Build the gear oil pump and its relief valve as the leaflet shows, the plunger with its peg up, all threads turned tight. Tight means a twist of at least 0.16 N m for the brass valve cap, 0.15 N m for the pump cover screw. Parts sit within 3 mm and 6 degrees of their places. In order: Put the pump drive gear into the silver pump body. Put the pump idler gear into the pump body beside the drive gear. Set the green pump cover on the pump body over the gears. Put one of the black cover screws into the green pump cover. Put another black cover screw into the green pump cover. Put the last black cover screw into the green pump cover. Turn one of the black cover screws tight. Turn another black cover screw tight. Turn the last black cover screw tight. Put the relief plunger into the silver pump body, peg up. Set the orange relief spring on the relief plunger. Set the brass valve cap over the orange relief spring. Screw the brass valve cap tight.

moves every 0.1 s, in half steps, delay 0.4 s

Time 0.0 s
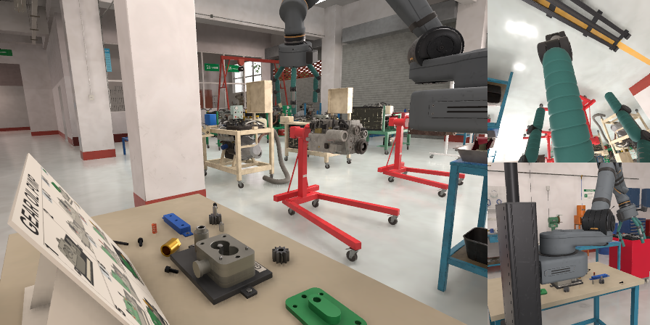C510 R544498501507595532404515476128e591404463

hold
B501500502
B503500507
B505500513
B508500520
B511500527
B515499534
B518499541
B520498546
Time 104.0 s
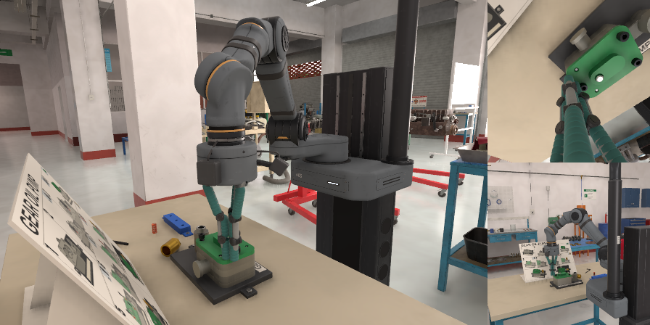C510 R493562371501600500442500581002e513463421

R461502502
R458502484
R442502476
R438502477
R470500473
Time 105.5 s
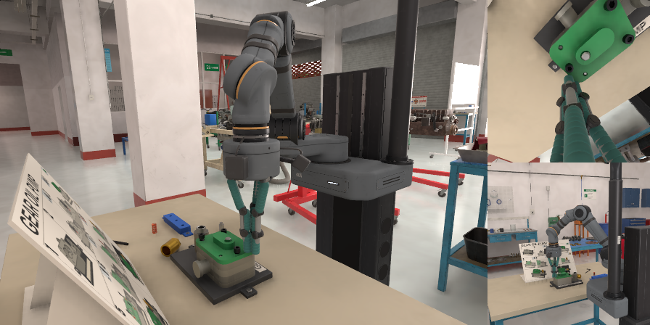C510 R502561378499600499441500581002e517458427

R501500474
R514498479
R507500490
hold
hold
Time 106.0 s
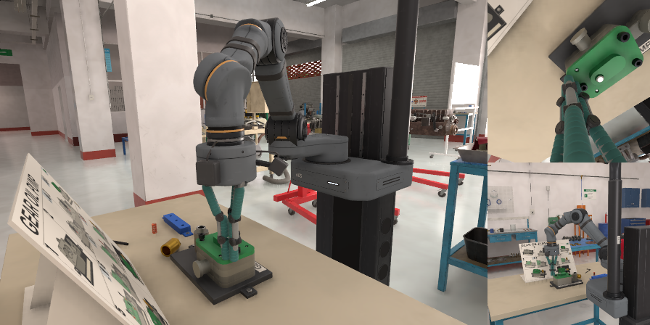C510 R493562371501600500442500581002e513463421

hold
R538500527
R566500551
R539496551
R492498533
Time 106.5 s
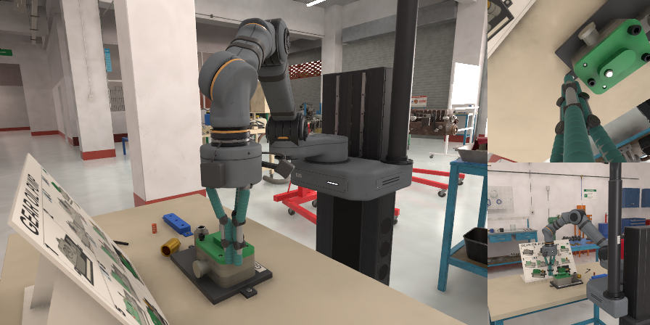C510 R495562369500600500442500581002e514464419

R468504507
R465502487
R453502478
R446502478
R473502478
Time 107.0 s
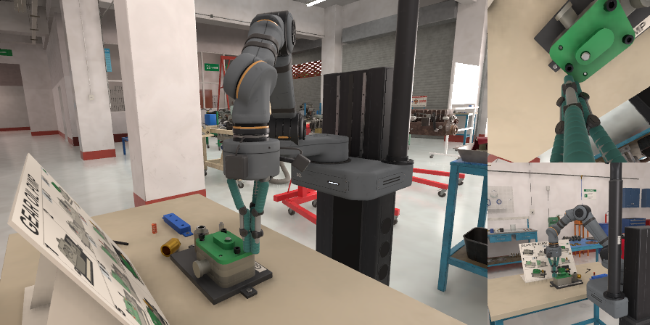C510 R502561378499600499441500581002e518458427

R496502478
R538500501
R562498529
R533498540
R490500533
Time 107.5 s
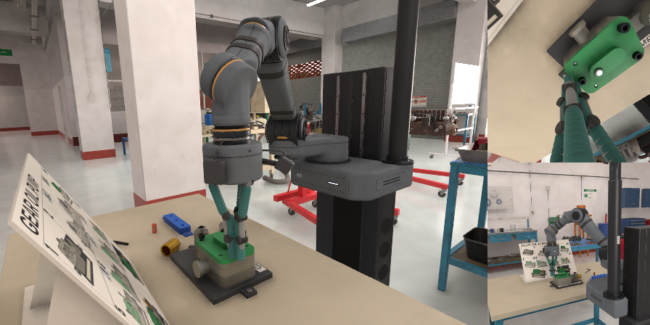C510 R496561372501600500442501581002e514462422

R467502510
R467500490
R468502487
hold
hold
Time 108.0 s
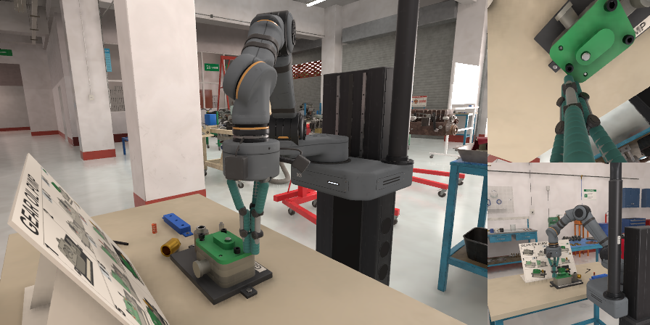C510 R502561378499600499441500581002e518458427

hold
hold
R480500503
R467500492
R473500478
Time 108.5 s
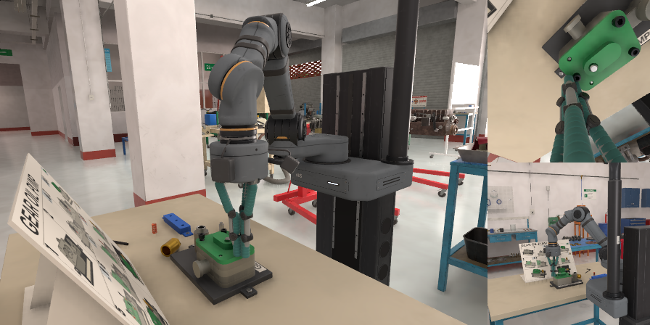C510 R498561375500600499441501581002e515460425

R491500474
R538502501
R563498530
R533498540
R490500533
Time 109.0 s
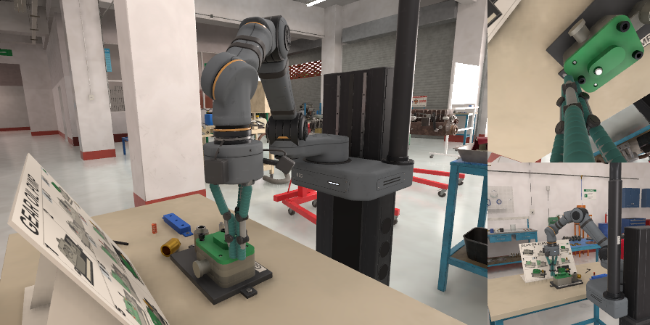C510 R495561372500600500442500581002e514462422

R467502510
R467500490
R468500487
hold
hold
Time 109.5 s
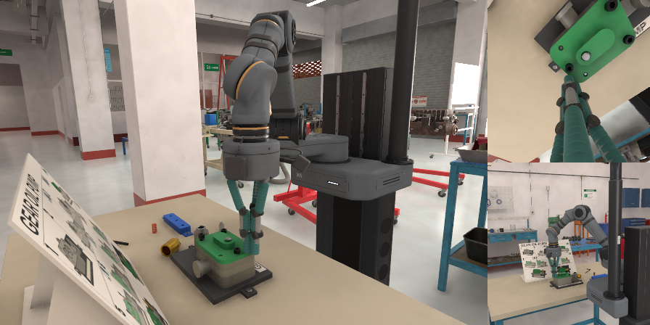C510 R502561378499600499441500581002e518458427

hold
R489496496
R496490491501500504518
R491482494
R485478504
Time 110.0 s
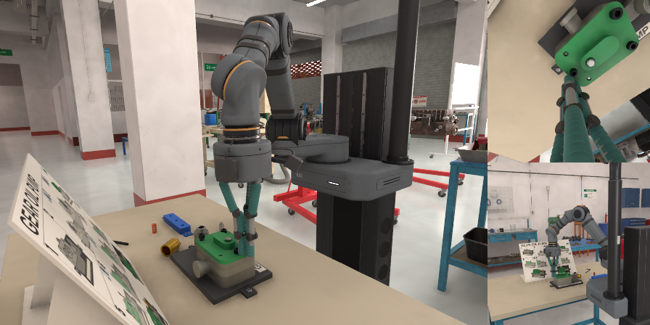C510 R500561376502600500441501581002e516459425

R479486516500488500500
R479500518500478500500
R487512512500478500500
R496518505500484500500
R500516500
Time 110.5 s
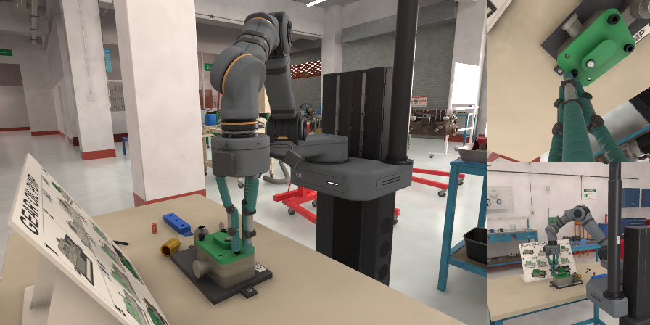C510 R498558375500600500442500581016e516459426

R499510498
R500504500
hold
hold
R500500500500500500480
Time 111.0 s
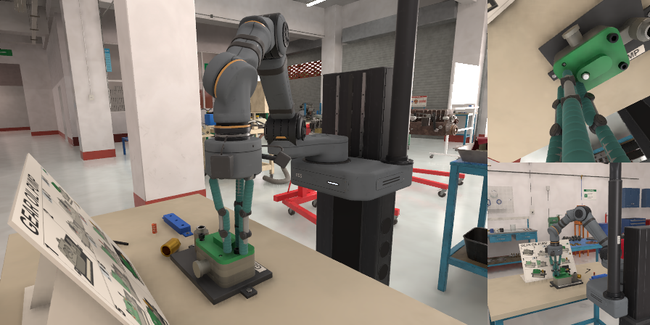C510 R496561378500600500430500571020e514459427

hold
hold
hold
hold
hold
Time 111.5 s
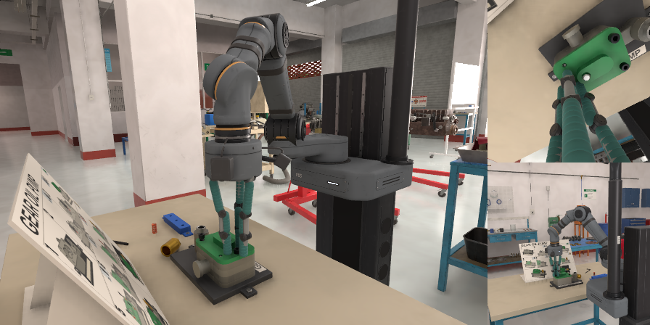C510 R496561378500600500430500571020e514459427

hold
hold
R500500500500508500500
R500500500500514500500
R500500500500518500500
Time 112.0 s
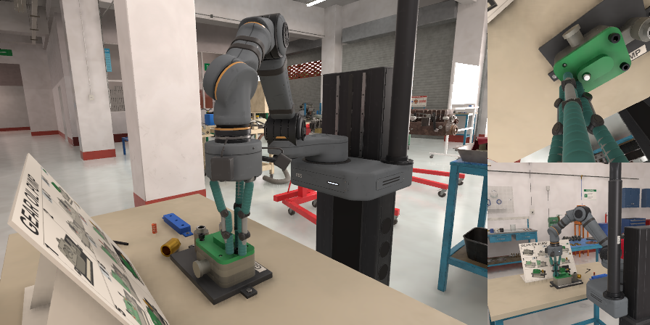C510 R496561378500600500430500571012e514459427

R500500500500498500500
hold
hold
hold
hold
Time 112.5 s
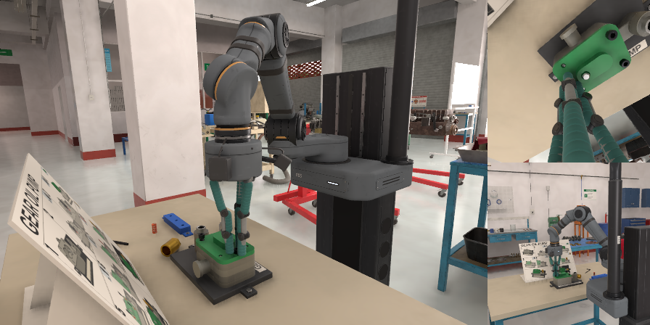C510 R496561378500600500436500577012e514459426

R500500500500500500510
R500500500500500500508
hold
hold
hold
R500502500500496500500
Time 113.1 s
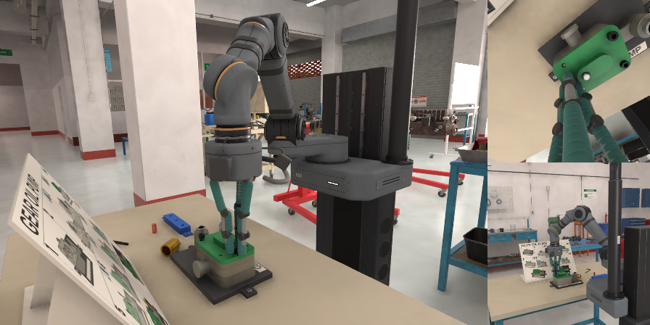C510 R496561378500600500433500574012e514459426

R500504500500492500500
R500506500500488500500
R500506500500486500500
hold
R497506500
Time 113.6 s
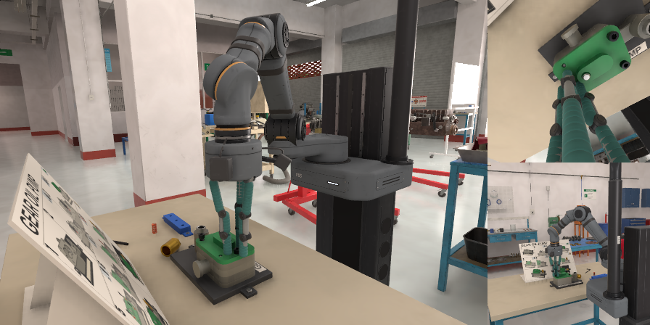C510 R496561378500600500433500574020e514459426

R497506500500500500481
hold
hold
hold
hold
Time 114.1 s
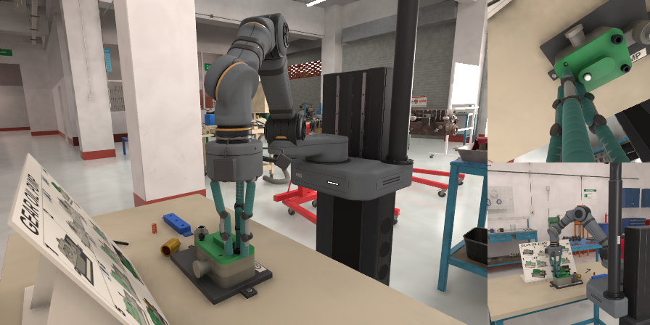C510 R496561378500600500427500568020e514459426

hold
hold
R512504496
R522504493
R524504492
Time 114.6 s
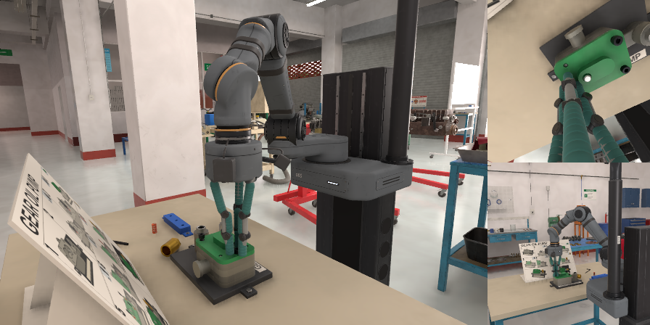C510 R496562378500600500426500568012e514459426

R524504492
R524504492500510497500
R524504492499520496500
R524504492499526496500
R524504492499528496500
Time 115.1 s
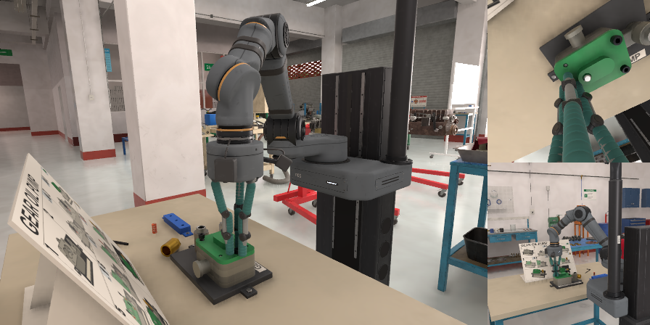C510 R496562378498600500427499568012e515459426

R524504492499530496500
R525504494499530496500
R525504494498530497500
R525504494498528497500
R526504491498522497500
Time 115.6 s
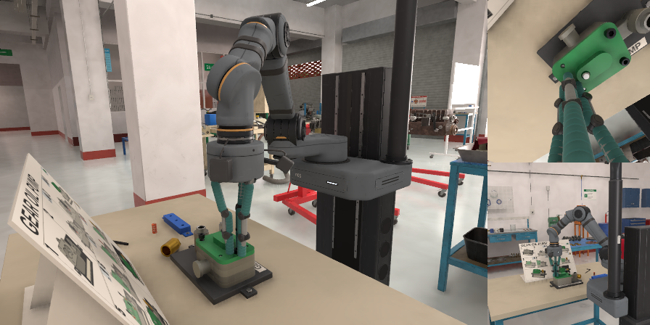C510 R496562378498600501439498579012e515459426

R524504492
R514502495
R502500499499500496500
R500500500
hold
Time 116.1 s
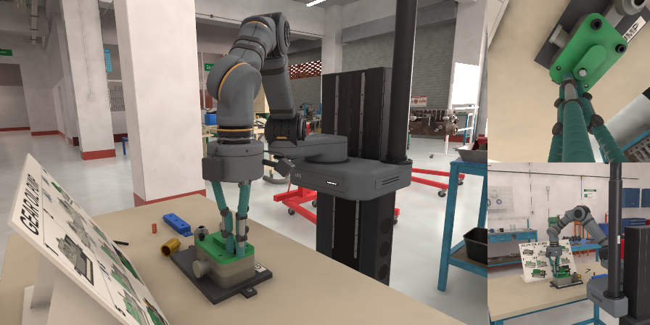C510 R496562378498600501458498591012e516459425

hold
R502500499499500498510
R500500500499500498508
hold
hold
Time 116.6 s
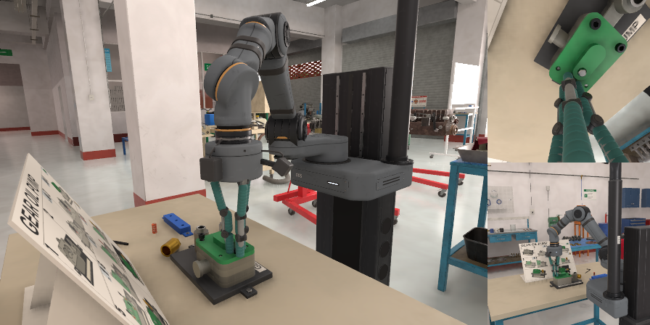C510 R496562378500600501460499592012e515459425

R497496500
R491486502
R478474507500496500500
R454468515500488500500
R427468523500482500500
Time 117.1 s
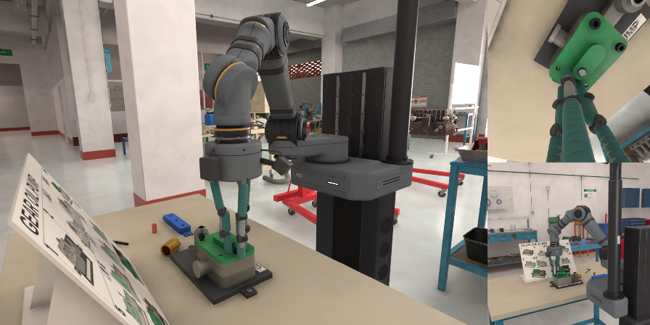C510 R496561378500600500460500592020e514459426

R403470531500480500500
R406490528500480500480
R428524521501484502500
R457544513501488502500
R484542505
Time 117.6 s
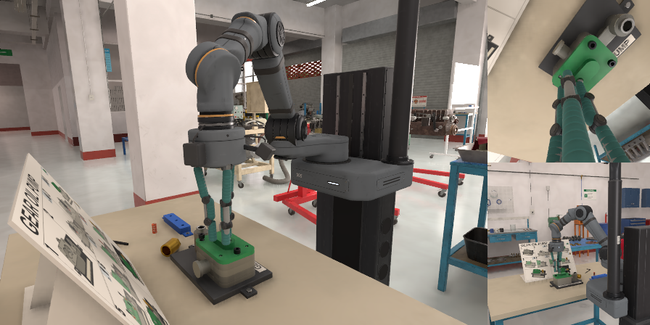C510 R489556380500600500454500589020e510458429

R505528504
R524512509
R528502521
R518498534
R505498544
